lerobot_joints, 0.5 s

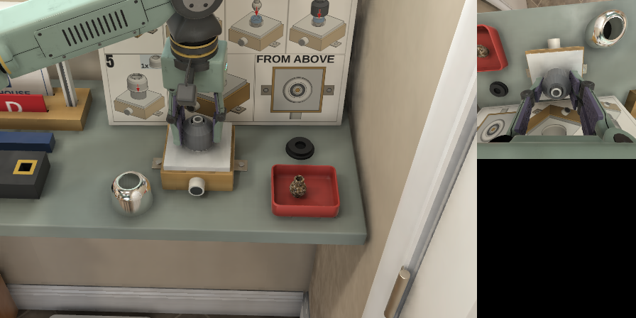R joints 5 102 82 77 80 101 115, 647 -412 81, 0 0 -100, 32 95 0, 45. Torso joints 603. Camera 1 -317 691, 67 -17 -72, -23 -97 1
{"j1.pos": 5.1, "j2.pos": 101.7, "j3.pos": 82.0, "j4.pos": 76.9, "j5.pos": 80.3, "j6.pos": 100.5, "j7.pos": 115.2, "grip.pos": 37, "t1.pos": 602.5}

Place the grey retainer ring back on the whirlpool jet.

{"j1.pos": 5.0, "j2.pos": 100.8, "j3.pos": 80.9, "j4.pos": 77.1, "j5.pos": 81.5, "j6.pos": 101.2, "j7.pos": 144.6, "grip.pos": 30, "t1.pos": 602.4}
